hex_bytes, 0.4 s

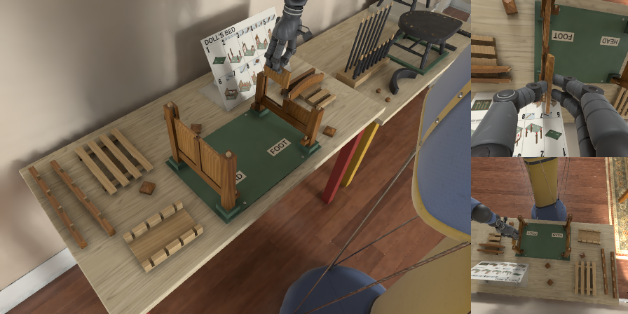R 166 666 976, -11 99 -7, -72 -13 -68, 2, tips 0 -13 176, 15 11 177, -15 11 178. Base. Camera 1694, 2 77 64, 100 -2 0

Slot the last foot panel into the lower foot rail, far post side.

8067E7877800800800FFF800800800800800800800800800800800800
